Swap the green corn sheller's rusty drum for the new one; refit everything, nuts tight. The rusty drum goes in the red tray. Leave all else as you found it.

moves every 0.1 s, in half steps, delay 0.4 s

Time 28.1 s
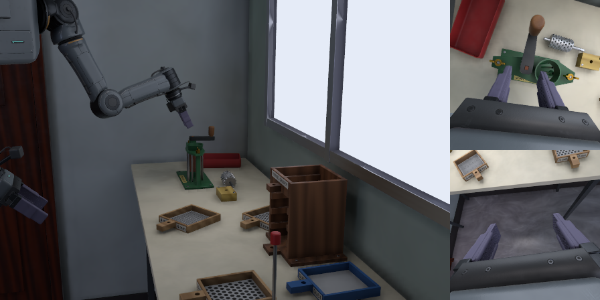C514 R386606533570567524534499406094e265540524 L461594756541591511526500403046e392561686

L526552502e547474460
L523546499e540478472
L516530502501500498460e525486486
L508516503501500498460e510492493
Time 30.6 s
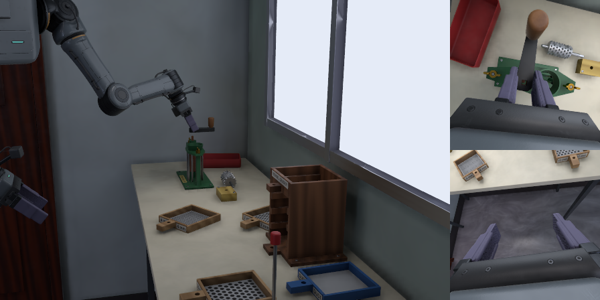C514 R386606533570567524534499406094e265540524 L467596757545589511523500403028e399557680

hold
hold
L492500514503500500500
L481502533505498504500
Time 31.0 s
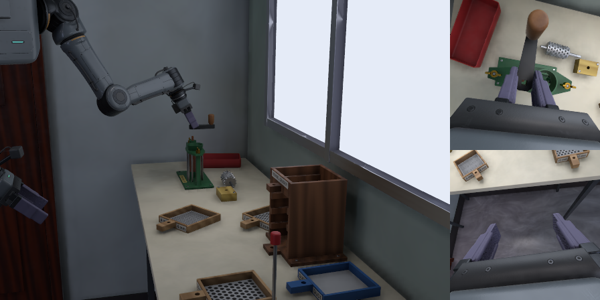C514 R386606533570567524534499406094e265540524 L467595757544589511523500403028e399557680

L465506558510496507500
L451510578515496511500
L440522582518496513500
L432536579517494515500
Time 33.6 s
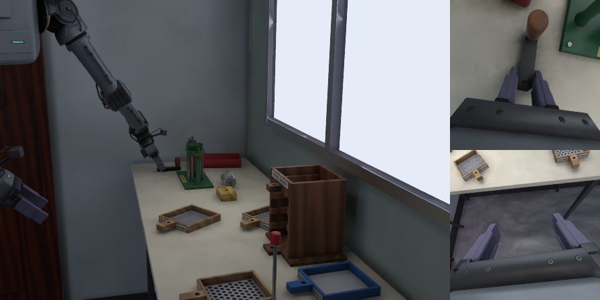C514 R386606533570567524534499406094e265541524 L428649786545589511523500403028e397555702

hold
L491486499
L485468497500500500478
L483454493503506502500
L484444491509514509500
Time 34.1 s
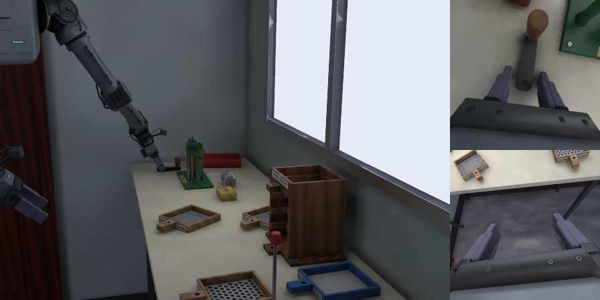C514 R386606533570567524534499406094e265541524 L428649786545589511523500403047e397555702

L497442490512522514500
L510446490515526516500
L520450490515530516500
L527454490515532516500
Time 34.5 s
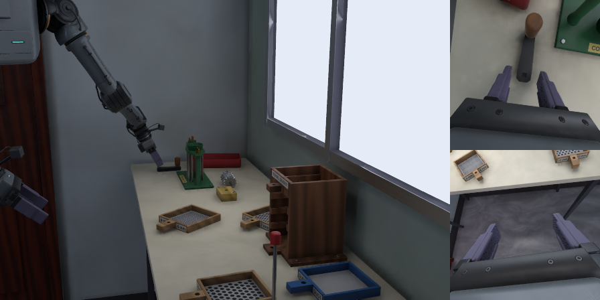C514 R386606533570567524534499406094e265541524 L424640785543590512519504402032e398557695

L531456491514532515500
L533460489512532514500
L533464489513532512500
L533466489512534511500
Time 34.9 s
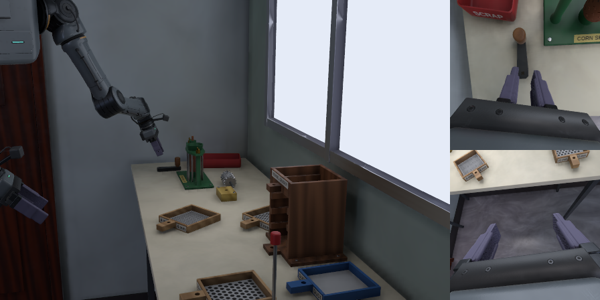C514 R386606533570567524534499406094e265541524 L428628783534593514496517401025e391561688

L534466490509536511500
L535466493509534511500
L535468493509534511500
L534470490506536512500
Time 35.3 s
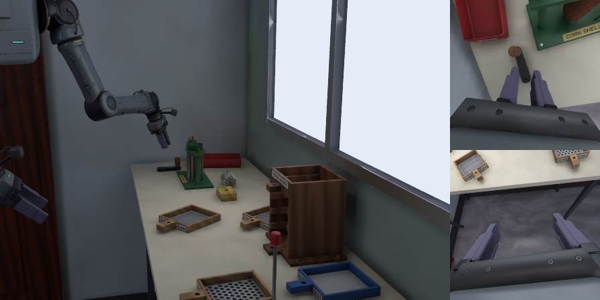C514 R386606533570567524534499406094e265541524 L435620780528595516469524408025e384564689

L533472492503536512500
L532474494502536511500
L530474492501536513500
L530476490501534513500
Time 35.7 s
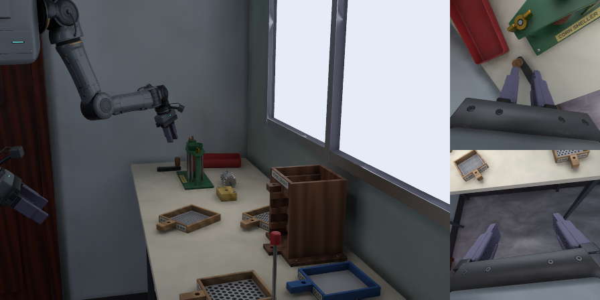C514 R386606533570567524534499406094e265541524 L443613778523596515444526421025e381564695

L529478491498534513500
L529482491497536515500
L529484491497534515500
L529486491495534514500
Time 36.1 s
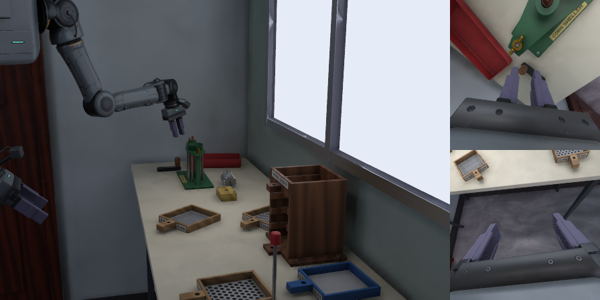C514 R386606533570567524534499406094e265541524 L449607776517598511423520440025e382562702

L529494491494532515500
L528502493494528515500
L516514495496520509500
L508522496498512503500
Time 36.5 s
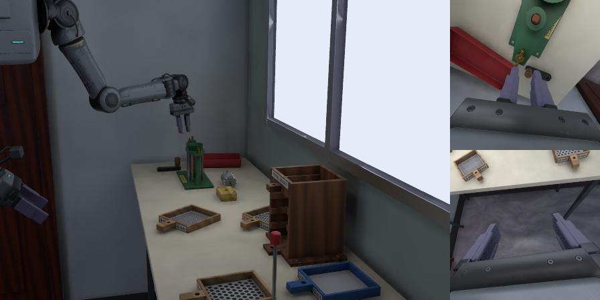C514 R386606533570567524534499406094e265541524 L456604774508600504408509462025e387558709

L502518497
hold
hold
hold
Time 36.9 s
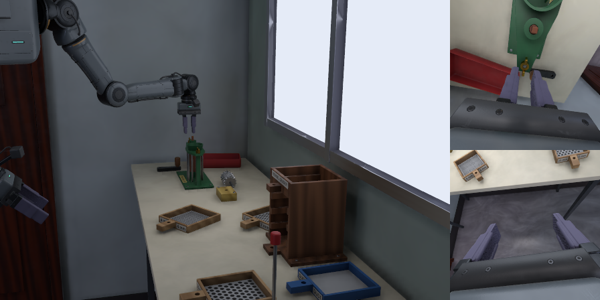C514 R386606533570567524534499406094e265541524 L460607773500600501403500478025e392554713

L499510502
L500520503499500502500
L502524501
L502522501500500500476
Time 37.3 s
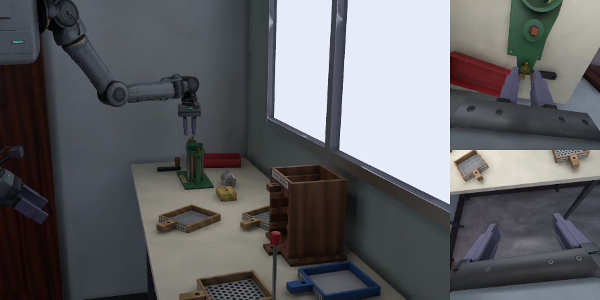C514 R386606533570567524534499406094e265541524 L460607773500600501402500478025e392554713

L500516500
hold
L500502500
hold
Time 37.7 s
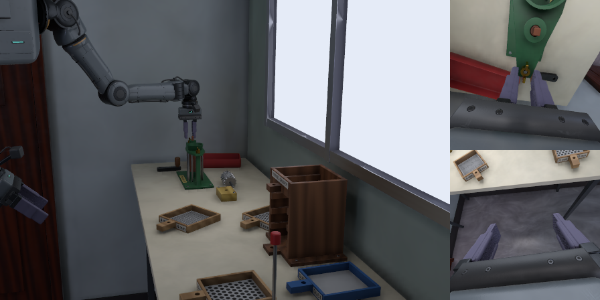C514 R386606533570567524534499406094e265541524 L460612773500600500402500478025e393554713

hold
hold
hold
hold
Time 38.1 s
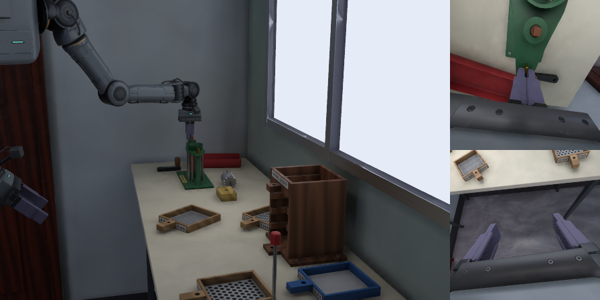C514 R386606533570567524534499406094e265540524 L460613773500600500403500478004e393554713

hold
L500502500500492500500
L500502500500454500500
L500502500500414500500
L500502500500396500500
L502502501500398500530
L502502501500436500500e504498498
L502502501501476498500
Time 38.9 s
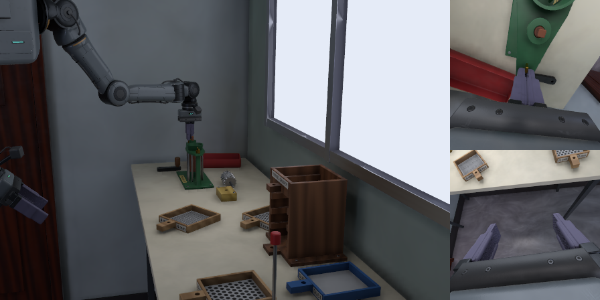C514 R386606533570567524534499406094e265541524 L460613773500600500410500456004e393553713

hold
hold
hold
hold
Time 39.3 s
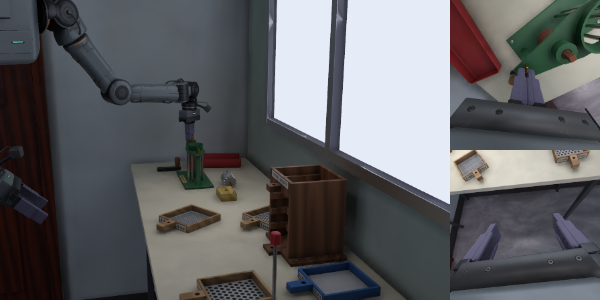C514 R386606533570567524534499406094e265541524 L460613773500600500449499414004e394553713

hold
hold
hold
hold
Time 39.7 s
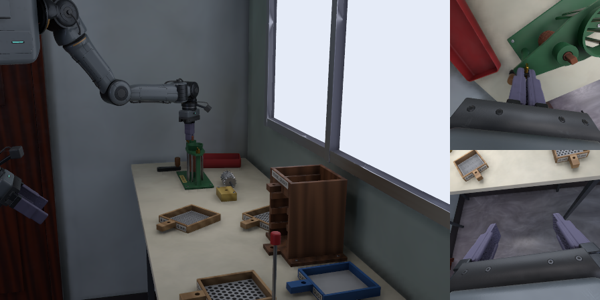C514 R386606533570567524534499406094e265541524 L460613773500600500450500413021e394553713

hold
L521498498
L538496498
L542496506
L532500514
L515500523
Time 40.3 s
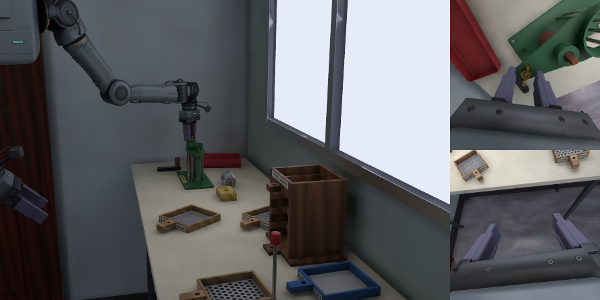C514 R386606533570567524534499406094e265541524 L460613773500600500450500413034e396552713

L505498531
L488498536
L472498534
L461500523
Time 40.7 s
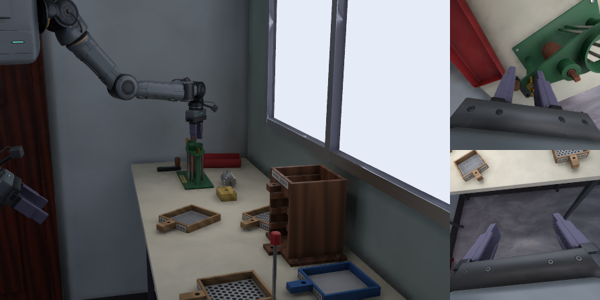C514 R386606533570567524534499406094e265541524 L468613775500600500450500413034e403546716

L456502513
L461502499
L469500488
L483500475
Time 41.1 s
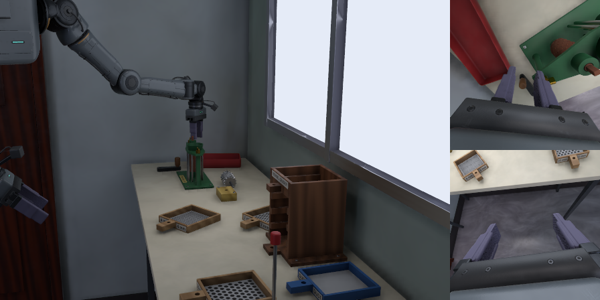C514 R386606533570567524534499406094e265540524 L465612782501600500450500413034e401546719

L496502468
L512502464
L526502467
L538500476
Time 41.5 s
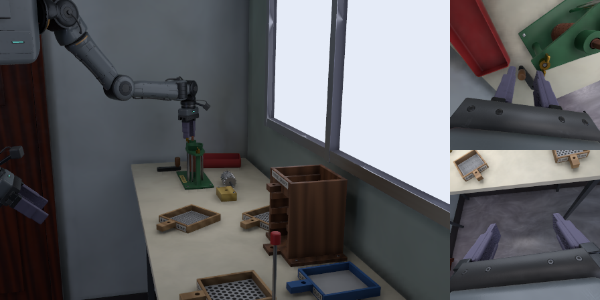C514 R386606533570567524534499406094e265541524 L457612781501600500450501413034e395551716

L543498485
L540498500
L532498514
L518498526
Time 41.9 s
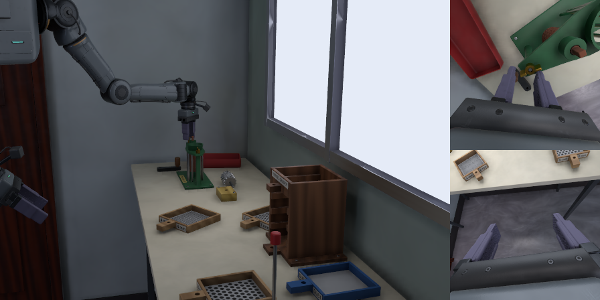C514 R386606533570567524534499406094e265541524 L460613774500600500450500413034e396552713

L505498534
L486498537
L471498533
L462500524
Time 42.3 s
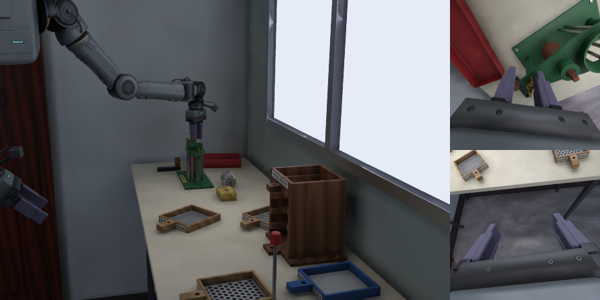C514 R386606533570567524534499406094e265541524 L468612775500600500450500413034e403546716

L458500514
L461502499
L468502486
L482502474
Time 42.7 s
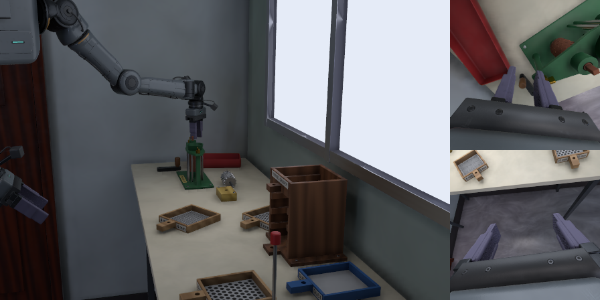C514 R386606533570567524534499406094e265540524 L465612782501600500450500413034e401545719

L496500468
L513500465
L526500467
L538500476
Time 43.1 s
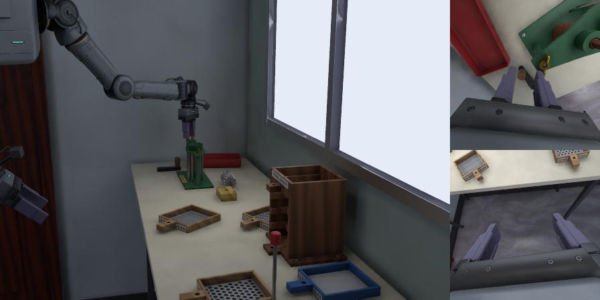C514 R386606533570567524534499406094e265541524 L457612781501600500450501413034e395551716

L545500486
L542498501
L532498514
L517498525
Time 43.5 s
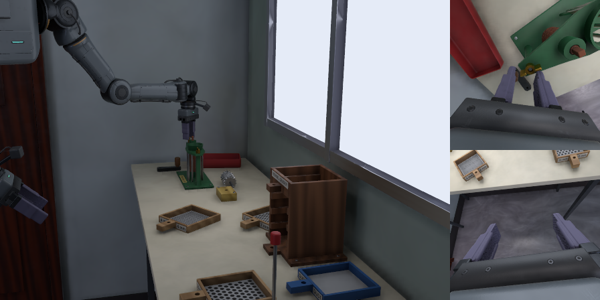C514 R386606533570567524534499406094e265541524 L460612774500600500450500413034e396552713

L504498532
L488498536
L472498534
L462500524
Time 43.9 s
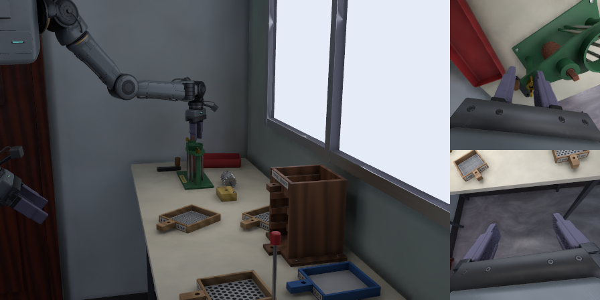C514 R386606533570567524534499406094e265541524 L468612775500600500450500413034e403546716

L458500514
L460502498
L468502486
L482502474
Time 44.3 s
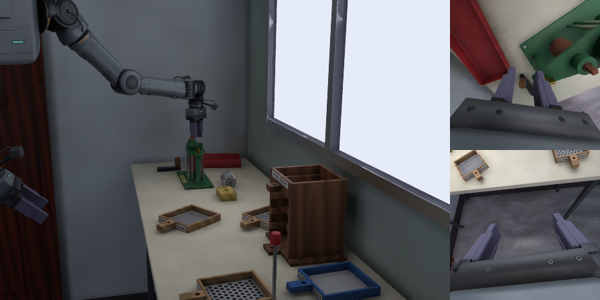C514 R386606533570567524534499406094e265540524 L465611782500600500450500413034e401545719

L496500468
L513500465
L528500468
L538500476
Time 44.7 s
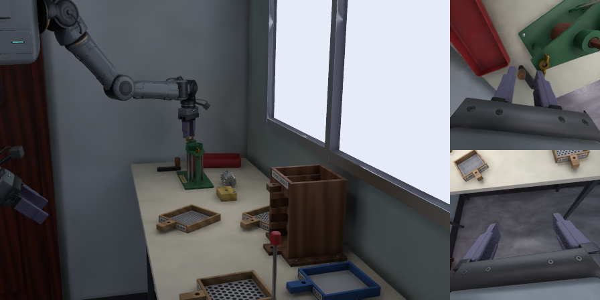C514 R386606533570567524534499406094e265541524 L457612781501600500450501413034e395551716

L543500485
L540498500
L532498514
L518498526
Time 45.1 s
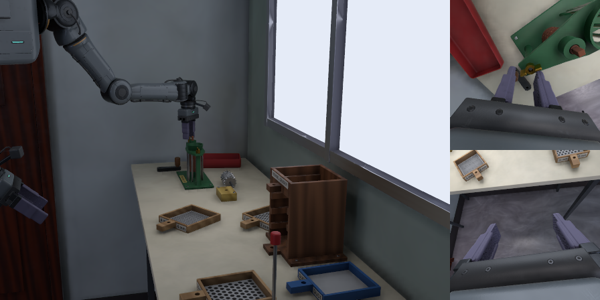C514 R386606533570567524534499406094e265541524 L460612774500600500450500413034e397551713

L505498534
L487498535
L474498533
L462500524
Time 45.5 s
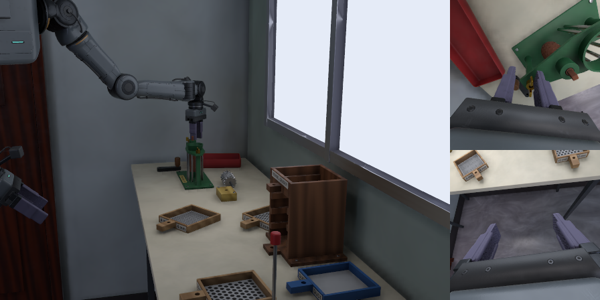C514 R386606533570567524534499406094e265541524 L468612775500600500450500413034e403546716

L457500515
L460502498
L469502485
L482502474
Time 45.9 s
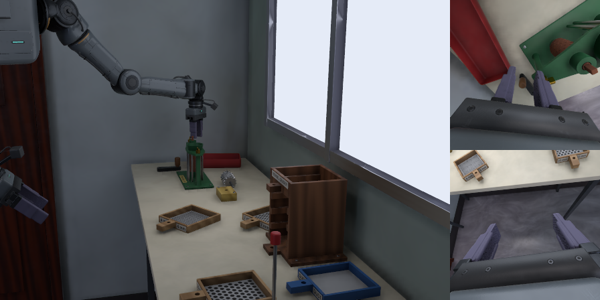C514 R386606533570567524534499406094e265540524 L465611782500600500450500413034e402545719

L496502468
L513502465
L526500467
L538500476e515492496
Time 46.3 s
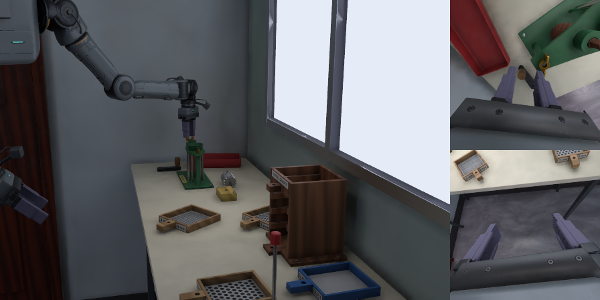C514 R386606533570567524534499406094e265541524 L457611781501600500450501413034e395551716

L539500484500500500466
L506500495500500500500
L472500502
L470502503
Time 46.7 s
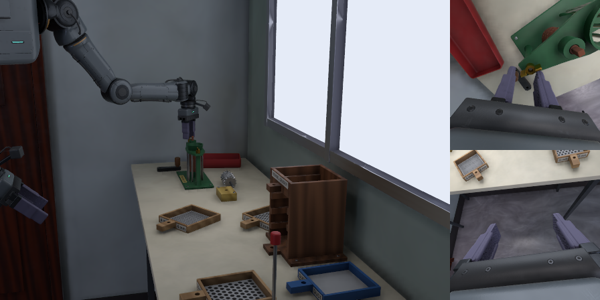C514 R386606533570567524534499406094e265540524 L461611774500600500450500413034e396551713

L490502500
hold
hold
hold
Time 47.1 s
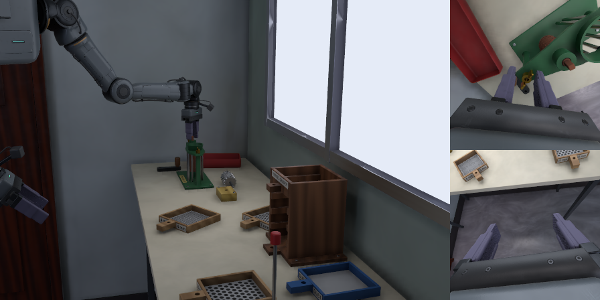C514 R386606533570567524534499406094e265540524 L460612773500600500450500413024e394553713

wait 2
L502498501
L502490501
L503482500
L503480500
L500482500
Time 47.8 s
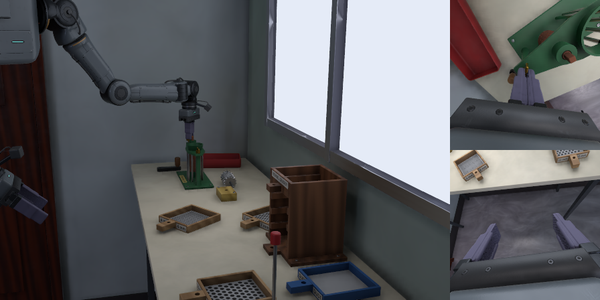C514 R386606533570567524534499406094e265540524 L460612773500600500450500413004e394553713

L498488499
L500496500
hold
hold
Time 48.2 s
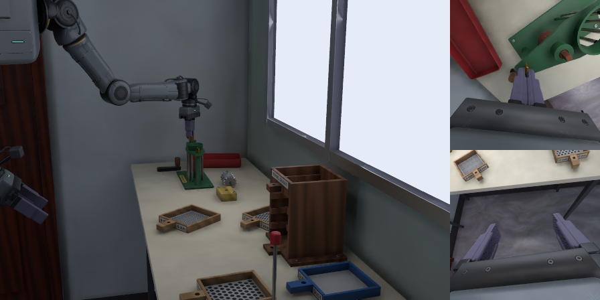C514 R386606533570567524534499406094e265540524 L460608773500600500450500413004e394553713

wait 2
L485496497504502495500
L467496491509506491500
L440512481515510486500
L422528478520512483500
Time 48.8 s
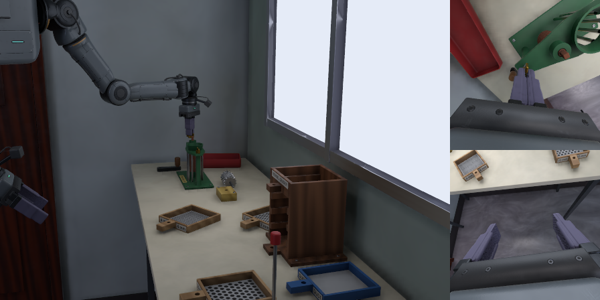C514 R386606533570567524534499406094e265540524 L460607773500600500450500413004e394553713

L414548479518514486500
L419564483516514492500
L426576486508514499500
L429584485500514507500
